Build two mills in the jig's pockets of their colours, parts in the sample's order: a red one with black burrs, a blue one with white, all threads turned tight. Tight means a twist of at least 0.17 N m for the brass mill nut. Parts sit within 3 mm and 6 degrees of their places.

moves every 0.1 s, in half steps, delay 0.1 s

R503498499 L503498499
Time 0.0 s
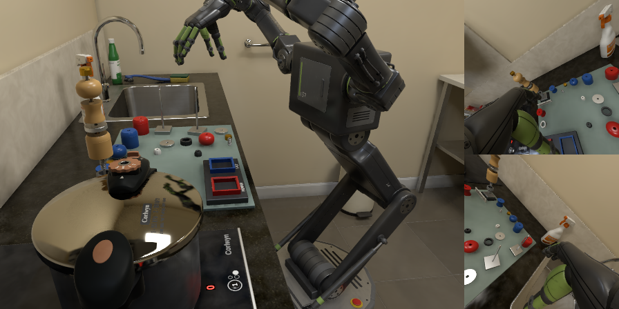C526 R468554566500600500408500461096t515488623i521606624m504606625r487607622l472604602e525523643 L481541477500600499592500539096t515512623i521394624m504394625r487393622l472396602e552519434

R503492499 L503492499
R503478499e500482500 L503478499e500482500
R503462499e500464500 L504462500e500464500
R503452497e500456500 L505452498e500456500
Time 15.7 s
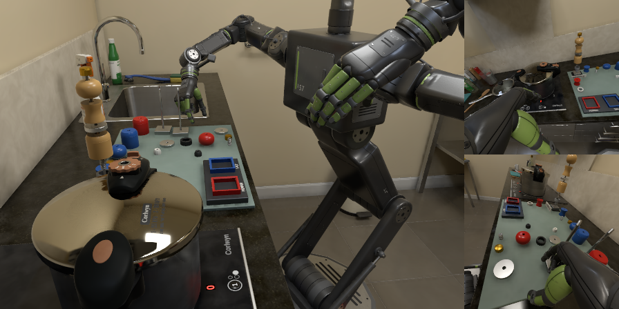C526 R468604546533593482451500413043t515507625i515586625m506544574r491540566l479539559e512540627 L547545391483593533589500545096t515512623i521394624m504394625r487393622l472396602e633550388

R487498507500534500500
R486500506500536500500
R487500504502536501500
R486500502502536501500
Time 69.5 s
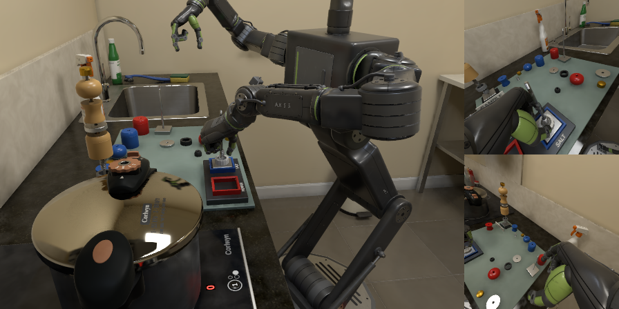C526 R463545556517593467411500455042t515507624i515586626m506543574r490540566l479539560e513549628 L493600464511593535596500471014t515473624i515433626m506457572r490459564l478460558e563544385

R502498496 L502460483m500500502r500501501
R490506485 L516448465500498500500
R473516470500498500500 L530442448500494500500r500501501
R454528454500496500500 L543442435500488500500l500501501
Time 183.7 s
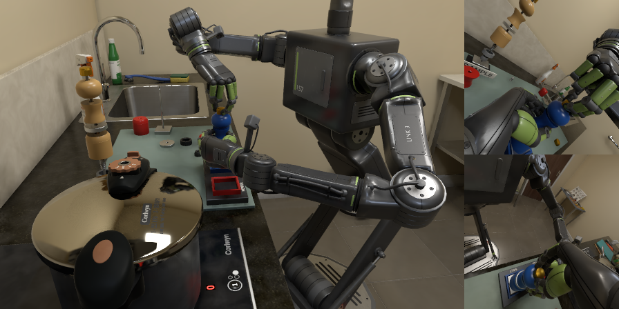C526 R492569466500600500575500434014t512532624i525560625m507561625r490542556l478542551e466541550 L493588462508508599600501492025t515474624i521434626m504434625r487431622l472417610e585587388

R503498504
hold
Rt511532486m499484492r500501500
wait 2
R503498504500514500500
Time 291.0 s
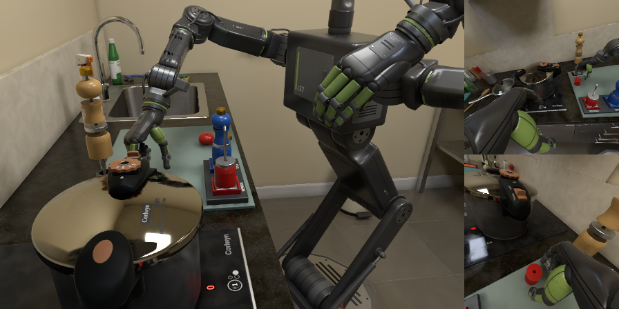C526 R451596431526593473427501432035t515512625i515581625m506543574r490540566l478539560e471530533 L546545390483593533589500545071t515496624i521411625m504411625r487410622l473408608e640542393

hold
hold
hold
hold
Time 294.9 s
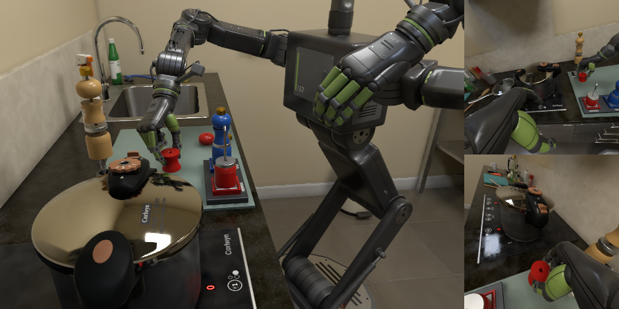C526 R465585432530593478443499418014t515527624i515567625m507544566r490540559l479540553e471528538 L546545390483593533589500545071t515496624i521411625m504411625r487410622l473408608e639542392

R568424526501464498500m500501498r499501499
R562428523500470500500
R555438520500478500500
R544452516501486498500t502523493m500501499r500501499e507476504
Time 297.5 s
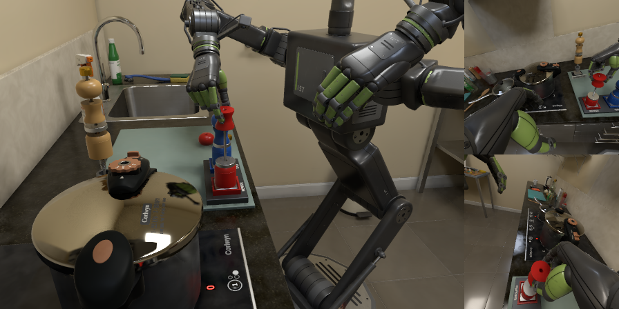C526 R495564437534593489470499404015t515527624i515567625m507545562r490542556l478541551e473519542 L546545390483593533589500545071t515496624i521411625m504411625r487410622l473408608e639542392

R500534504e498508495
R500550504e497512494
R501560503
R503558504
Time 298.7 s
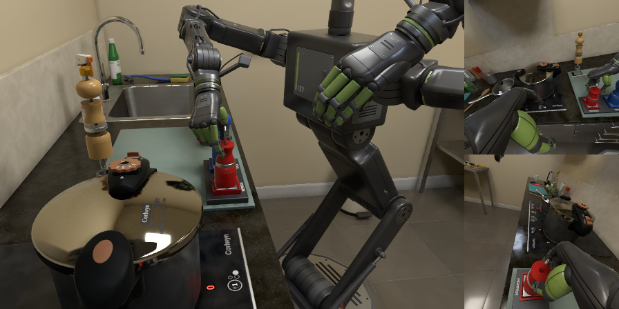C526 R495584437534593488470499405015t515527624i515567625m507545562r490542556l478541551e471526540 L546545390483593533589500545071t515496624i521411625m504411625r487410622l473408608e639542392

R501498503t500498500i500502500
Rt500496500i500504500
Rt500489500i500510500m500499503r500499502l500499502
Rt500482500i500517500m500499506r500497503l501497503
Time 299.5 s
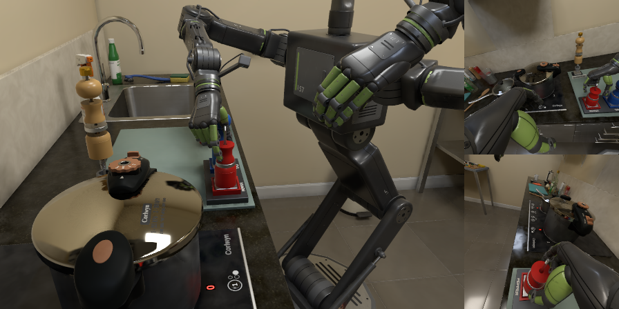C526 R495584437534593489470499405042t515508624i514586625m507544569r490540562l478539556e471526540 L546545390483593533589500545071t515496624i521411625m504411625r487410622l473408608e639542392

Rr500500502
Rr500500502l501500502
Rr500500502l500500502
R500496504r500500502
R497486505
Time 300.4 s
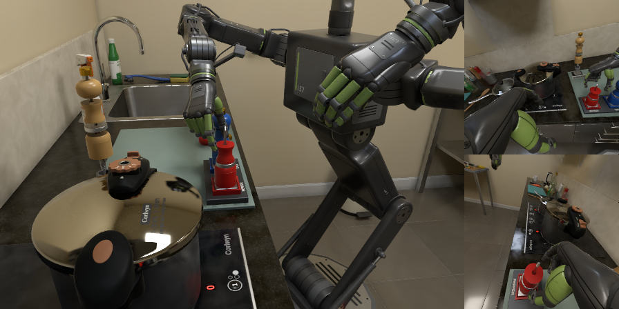C526 R490576439534593488470499405042t515508624i514586625m507543574r490540566l478539559e471525543 L546545390483593533589500545071t515496624i521411625m504411625r487410622l473408608e639542392

R441476530500506500500
R445494546501510498500
R456508567501512498500
R470520584500512500500e499504580
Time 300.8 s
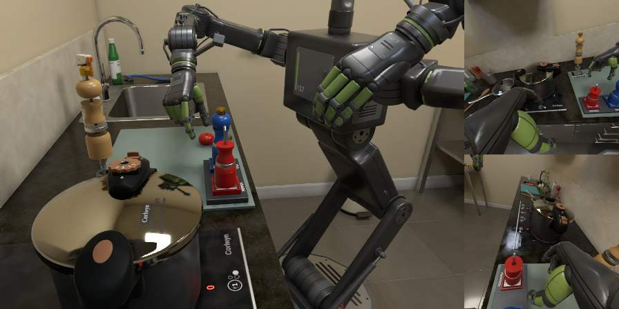C526 R477575449534593487464500407042t515508624i514586625m507543574r490540566l478539560e469527555 L546545390483593533589500545071t515496624i521411625m504411625r487410622l473408608e639542392

R483524593498512499500e505502590
R492528597500512500500
R496530597500514500500
R499532597500514500500
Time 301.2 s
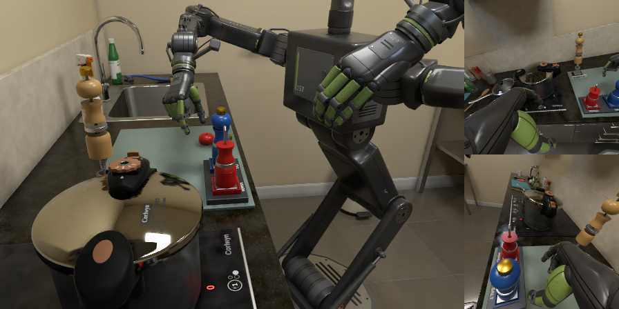C526 R475580467533593483456499410042t515508624i514586625m507543574r490540566l478539560e470528570 L546545391483593533589500545071t515496624i521411625m504411625r487410622l473408608e640542393

R501532598501512498500
R500532595501512498500e533520587
R500532595501514498500
R500530595500512500500
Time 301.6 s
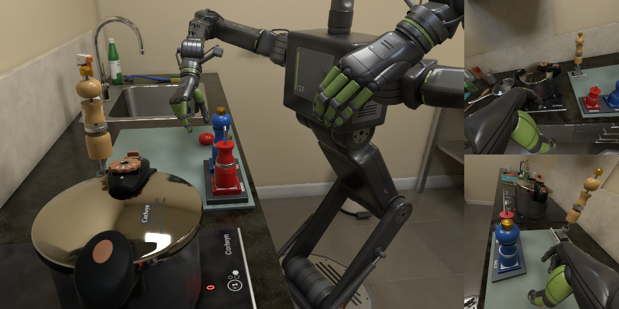C526 R475589490531593479445499416042t515508624i514586625m507543574r490540566l478539560e479534596 L546545390483593533589500545071t515496624i521411625m504411625r487410622l473408608e640542392

R500532595501510498500
R500528586501508498500
R500524572
R500520556500502500500
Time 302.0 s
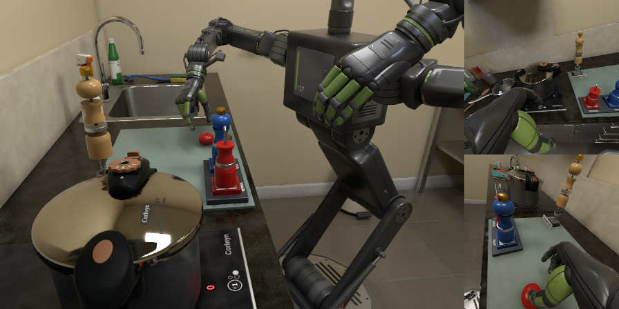C526 R475596509530593477440500420042t515508624i514586625m507543574r490540566l478539560e491544613 L546545391483593533589500545071t515496624i521411625m504411625r487410622l473408608e640542392

R501512537
R501506521
hold
R499500502
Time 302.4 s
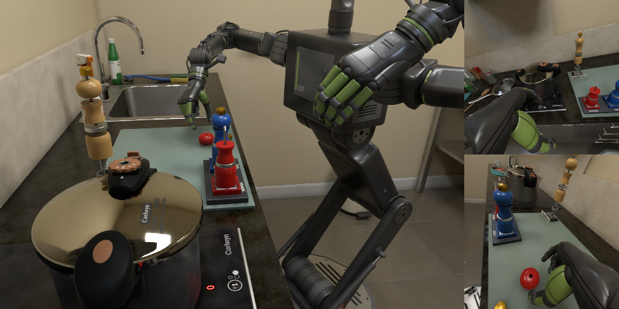C526 R475598515530593477439500420042t515508624i514586625m507543574r490540566l478539560e496546618 L547545391483593533589500545071t515496624i521411625m504411625r487410622l473408608e640542392

hold
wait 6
R498500499
hold
hold
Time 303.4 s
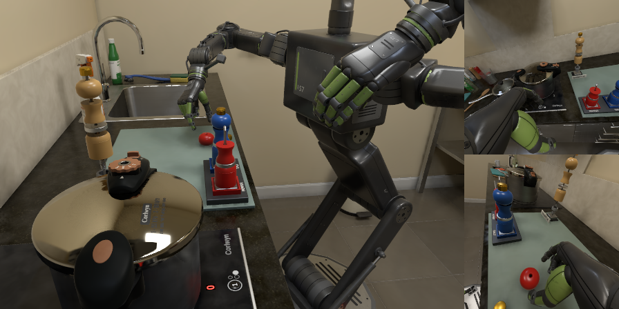C526 R474598515530593477440500420042t515508624i514586625m507543574r490540566l478539560e496546617 L547545391483593533589500545071t515496624i521411625m504411625r487410622l473408608e640542392

R500498500
hold
R502500501
R505516498
R510532494
R513540493
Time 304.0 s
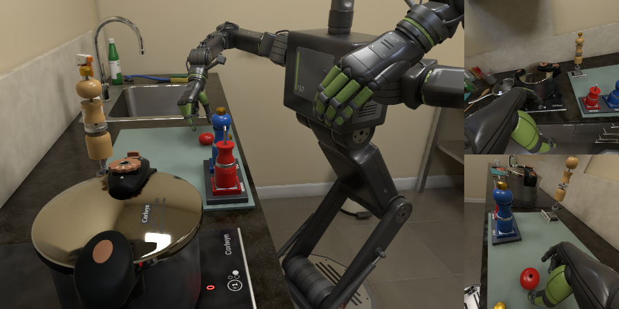C526 R475600514530593477439500420042t515508624i514586625m507543574r490540566l478539560e495547617 L547545391483593533589500545071t515496624i521411625m504411625r487410622l473408608e640542392

R513542493
R510534494
R508522497
R504510500
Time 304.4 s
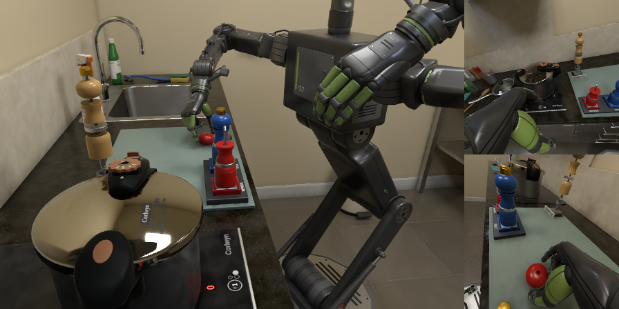C526 R477609512530593477439500420042t515508624i514586625m507543574r490540566l478539560e493548615 L546545391483593533589500545071t515496624i521411625m504411625r487410622l473408608e640542392

hold
hold
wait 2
Rt500505500i500494500
hold
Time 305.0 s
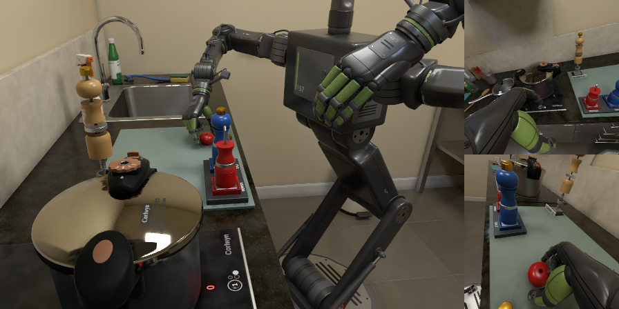C526 R478610512530593477439500420040t515509624i515585625m507543574r490540566l478539560e493548615 L546545391483593533589500545071t515496624i521411625m504411625r487410622l473408608e640542392

Rt500505500i500495500
Rt500504500i500495500
Rt500504500i500495500
Ri500495500
Rt501500500i501499500
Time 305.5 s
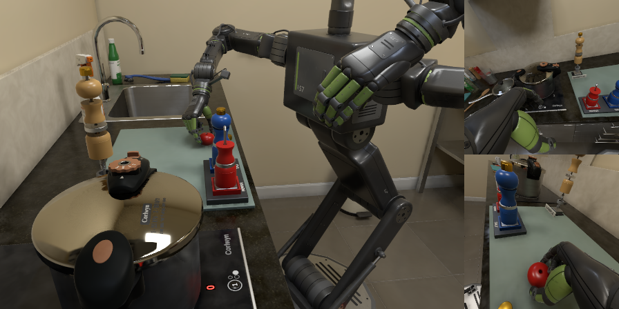C526 R478609512530593477439500420031t515514624i514577625m507543574r490540566l478539560e493548615 L546545391483593533589500545071t515496624i521411625m504411625r487410622l473408608e640542392

Rt501511499i502490499m500500499r500500499l500500499
Rt502522497i503479496m500500497r500500497l501500497
Rt502529494i503472493
R499486502m500500497r500500497l501501497
R499466502t502530492i503471491m500500497r500500497l501501497
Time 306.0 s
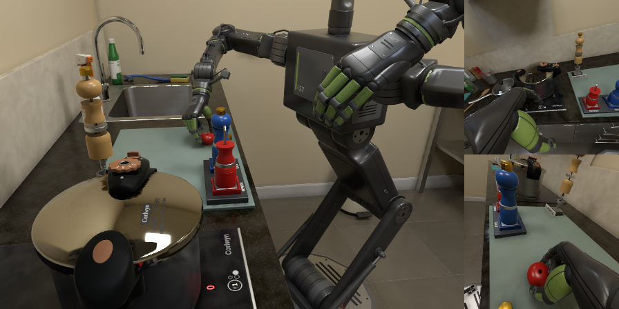C526 R478609512530593477439500420028t515516624i515575625m507543571r490540563l479539557e493548615 L546545391483593533589500545071t515496624i521411625m504411625r487410622l473408608e640542392

R500440500500498500500m500500497r500500497
R500416500500496500500i504471492m500500497r500500497l500500498e509478505
R499400497502494501500
R500394491502490501500m500500497r500501497l500500498
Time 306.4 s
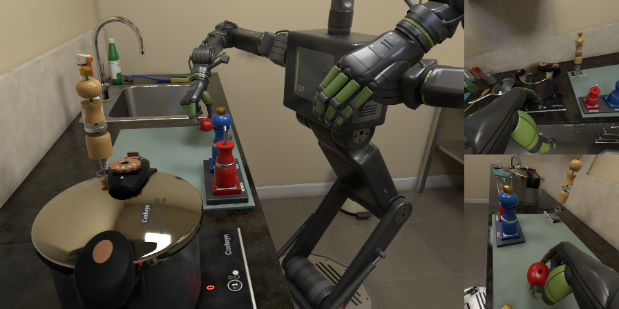C526 R477591512530593478442500419027t516517624i515575625m507543567r490540559l479540554e494544616 L547545391483593533589500545071t515496624i521411625m504411625r487410622l473408608e639542392

R501398476501486498500
R503404459500486500500
R506416437500486500500m500501498r499501499l500501499
R509432421500486500500e453438426
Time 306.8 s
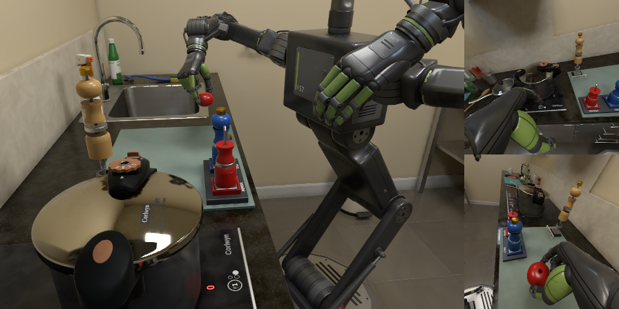C526 R479570503532593482451500413027t516517624i515576625m507544564r490541557l479540552e487534607 L546545391483593533589500545071t515496624i521411625m504411625r487410622l473408608e639542392

R511446409500486500500e454438415
R513460403500486500500m500501499r500502499l500501499e457446405
R513468401500486500500e463456402
R514468399498486499500e471462397
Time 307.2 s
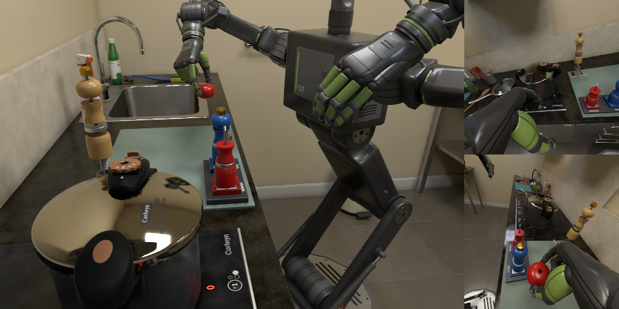C526 R481561485534593486460501408028t516517624i515576625m507545563r490543556l478541551e480524592 L546545390483593533589500545071t515496624i521411625m504411625r487410622l473408608e640542393

R514468399497488501500
R513468401499488502500
R513470401499486502500
R513474401499486502500e497488393
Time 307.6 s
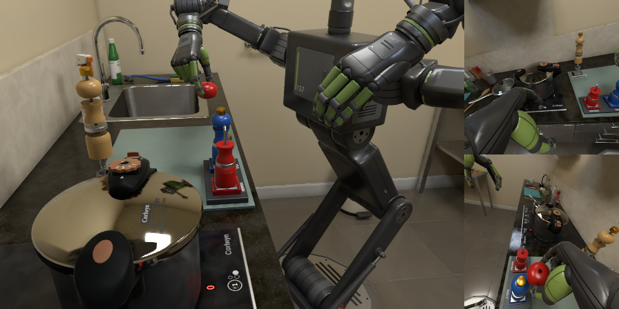C526 R484553459535593490471500404028t516517624i515576625m507545563r490543556l478542551e473517562 L546545390483593533589500545071t515496624i521411625m504411625r487410622l473408608e639542392

R514484408498488499500e503492400
R514500422498492499500
R509520444497494501500
R505540473
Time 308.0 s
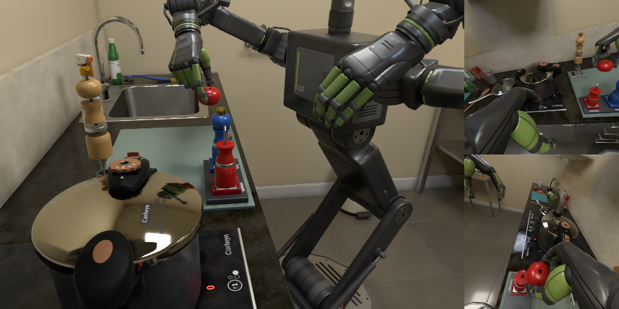C526 R487554440536593492479500402028t516517624i515576625m507545563r490543556l478542551e474517543 L546545390483593533589500545071t515496624i521411625m504411625r487410622l473408608e640542392

R501544494
R501536503
R502522505
hold
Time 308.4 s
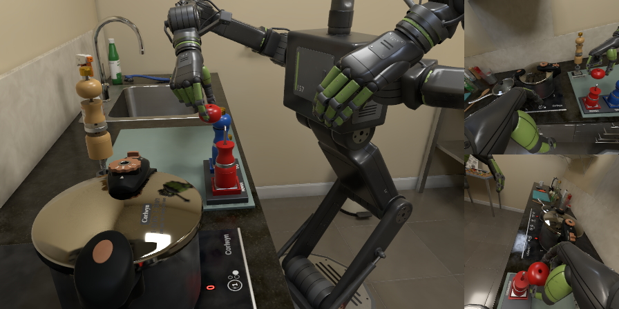C526 R487562439536593492479500402028t516517624i515576625m507545563r490543556l478542551e472521542 L546545391483593533589500545071t515496624i521411625m504411625r487410622l473408608e640542392

R501500503
hold
hold
hold
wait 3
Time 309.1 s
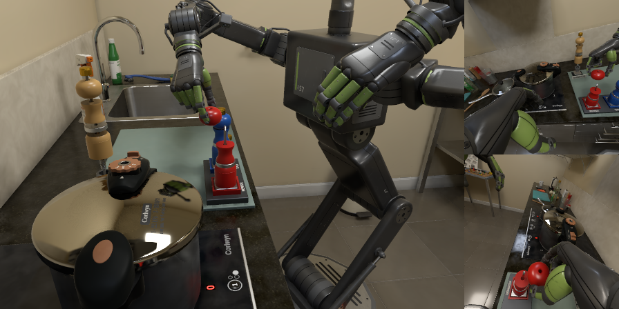C526 R487562439536593492478500402028t516517624i515576625m507545563r490543556l478542551e472521543 L546545390483593533589500545071t515496624i521411625m504411625r487410622l473408608e640542393

hold
R502496505
hold
R503496504
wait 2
R515498501
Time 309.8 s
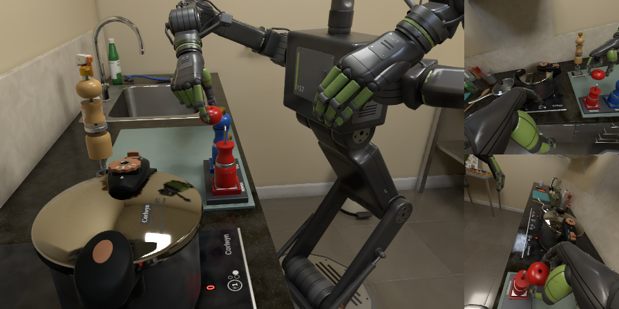C526 R487562439536593492478500402028t516517624i515576625m507545563r490543556l478542551e472521543 L546545390483593533589500545071t515496624i521411625m504411625r487410622l473408608e640542393

R529498497e509484491
R531496496t501529492
R526496498
R521498499
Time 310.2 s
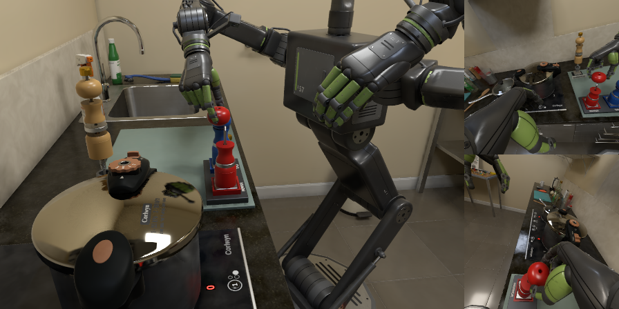C526 R493562438536593492479500402028t515517624i515575625m507545563r490543556l478542551e474518541 L547545390483593533589500545071t515496624i521411625m504411625r487410622l473408608e639542392

R515498501
R508500502
R504502502
R503506504
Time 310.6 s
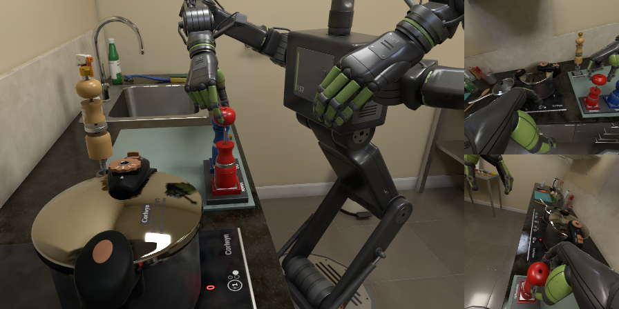C526 R495562437536593492478500402028t515517624i515576625m507545563r490543556l478542551e474517541 L546545390483593533589500545071t515496624i521411625m504411625r487410622l473408608e639542392

R503510504
R501512503
R500512504
R500518504
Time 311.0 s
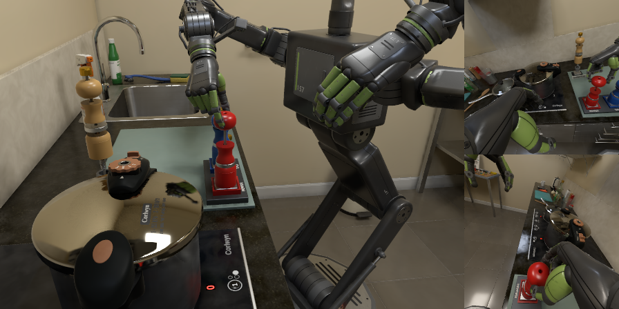C526 R495565437536593492479500402028t515517624i515576625m507545563r490543556l478542551e474518541 L546545390483593533589500545071t515496624i521411625m504411625r487410622l473408608e639542392

R501526503
R501532503
R501532503500498500500e497508496
R501526503
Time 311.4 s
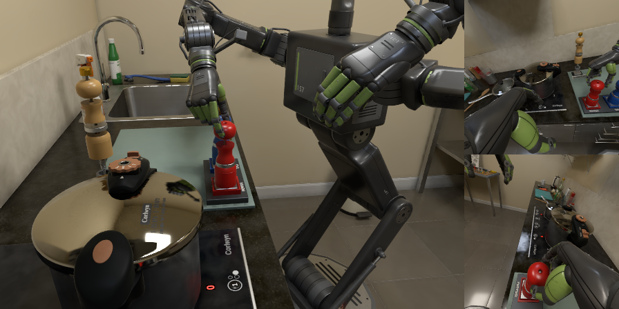C526 R495573437536593492479500402028t515517624i515576625m507545563r490543556l478542551e473521540 L546545390483593533589500545071t515496624i521411625m504411625r487410622l473408608e639542392

R501516503
hold
hold
hold
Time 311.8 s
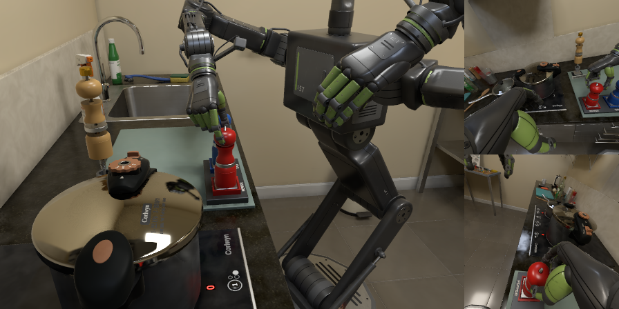C526 R495575437536593492479500402028t515517624i515576625m507545563r490543556l478542551e472522540 L546545390483593533589500545071t515496624i521411625m504411625r487410622l473408608e639542392

Rt501515497i501484497
Rt500499500i500499500
Rt500498500i500502500
Rt500497500i500504500
Rt500491500i500510500m500499503r500499502l500499501
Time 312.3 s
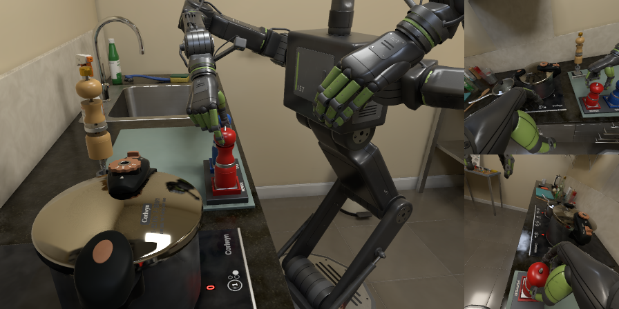C526 R495575437536593492479500402032t515514624i515578625m507545563r490543556l478542551e472522540 L546545390483593533589500545071t515496624i521411625m504411625r487410622l473408608e639542392

Ri500510500m500499507r500497503l501498505
Rt500495500i500505500m500498507r500499505l500499504
Rm500500506r500499503l501498504
Rt500501500i500499500m500500505r500500502l501499504
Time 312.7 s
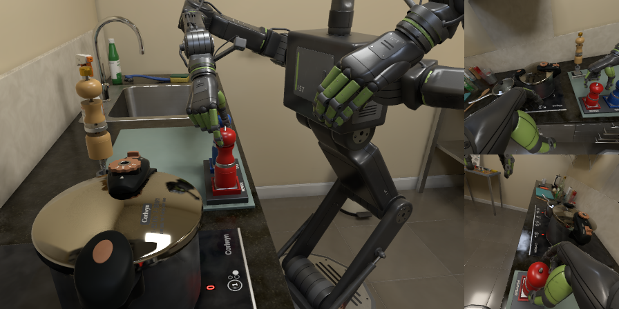C526 R495575437536593492479500402044t515507624i515587626m507544569r490541559l478540554e472522540 L546545390483593533589500545071t515496624i521411625m504411625r487410622l473408608e639542392

R501496503r500500502l501500504
R498486504r500500502
R491470504r500500502l500500502
R488460510r500500502
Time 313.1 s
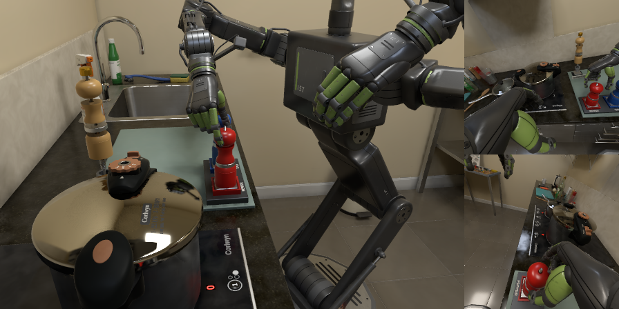C526 R495573437536593492479500402042t515507624i515586626m507544574r490541563l479539559e473521540 L546545390483593533589500545071t515496624i521411625m504411625r487410622l473408608e639542392

R491460513r500500502
R498468517r500500502
R506476523
R510484528r500499501
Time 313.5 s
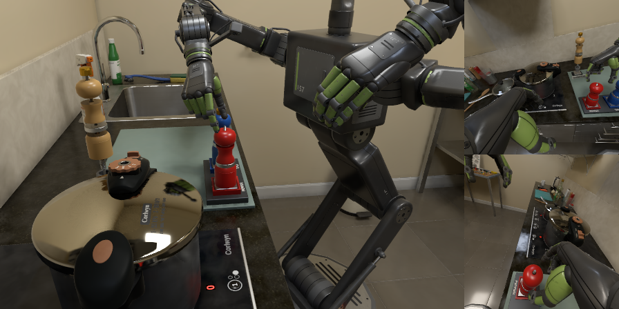C526 R493566440536593492479500402042t515507624i515586626m507544574r490541565l479539560e473519544 L546545390483593533589500545071t515496624i521411625m504411625r487410622l473408608e639542392

R512488529
R510492523
hold
hold
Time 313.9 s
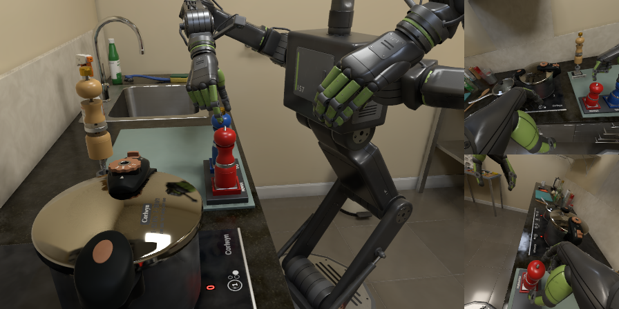C526 R495564445536593492479500402042t515507624i515586626m507544574r490540566l479539560e473518548 L546545390483593533589500545071t515496624i521411625m504411625r487410622l473408608e639542392

hold
hold
hold
Rt500498500i501503500m499500504
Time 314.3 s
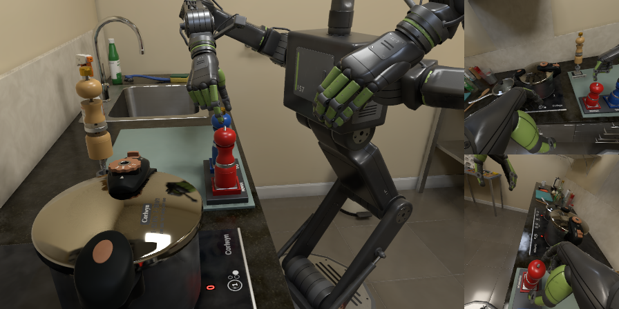C526 R495564445536593492479500402042t515507624i515586626m507544574r490540566l479539560e473518548 L546545390483593533589500545071t515496624i521411625m504411625r487410622l473408608e639542392

Rt500492501i503509501m499502521
Rt500485500i505512500m498522542
Rt500484499i506515499m500555544
Rt500489498i506511498m501553527
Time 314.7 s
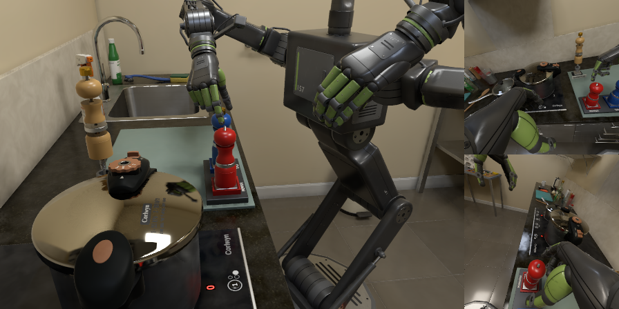C526 R495564445536593492479500402075t515493624i520600626m504567618r490540566l479539560e473518548 L546545390483593533589500545071t515496624i521411625m504411625r487410622l473408608e639542392

Rm502535508
Rm501517500
hold
R500496504t500505501i500494501m500495499
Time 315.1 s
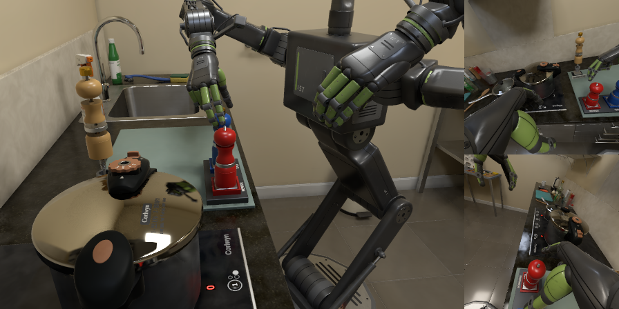C526 R495564445536593492479500402096t515488623i524606624m506606626r490540566l479539560e473518548 L546545390483593533589500545071t515496624i521411625m504411625r487410622l473408608e639542392

R495482504t500511501i500488501m500489499e504488500
R489466508t500515501i500486501m500489500
R489464526499498502500t500513500i500488500m500488500
R492474545500494504500t500512500i500488500m500488500
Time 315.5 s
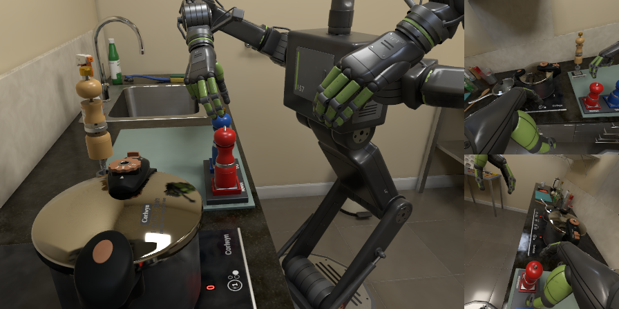C526 R493559446536593492479500402077t515501624i524592626m506594625r490540566l479539560e473516548 L546545390483593533589500545071t515496624i521411625m504411625r487410622l473408608e640542393

R497486571499488506500t500513500i500489500m500488500
R500496590498484508500t500513500i500488500m500488500
R504506601499480511500t500511500i500489500m500488500e501518584
R507512603499476511500t501502500i500498500m500498500e506522584
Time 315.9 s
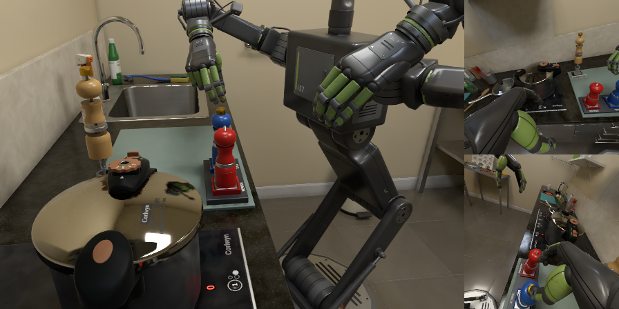C526 R493558465530595495491497400042t515518624i524575626m506576625r490540566l479539560e473519567 L546545390483593533589500545071t515496624i521411625m504411625r487410622l473408608e640542392

R508514601499476511500t501511498i499494499m500494498r500501498l500501498e508528583
R508514601499476511500t500501500i500498500m500498500r500501500l501500500e513530583
R508514601499476511500t501510498i500492499m500493499r500500499l500500499
R506516600501478512500t500497501i500501500m500501501r500500501l500500501
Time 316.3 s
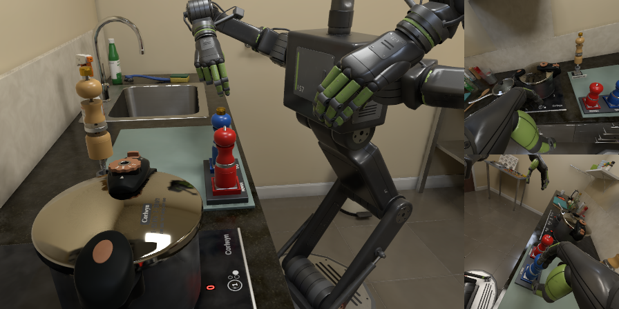C526 R494562487521598498509496401031t515524624i524570625m506571625r490541565l479539559e476526586 L546545390483593533589500545071t515496624i521411625m504411625r487410622l473408608e640542393

R508518601501478512500i500501500m500501500
R507520599500476509500m500502501r500500501
R506532596499476511500
R507546590499476511500
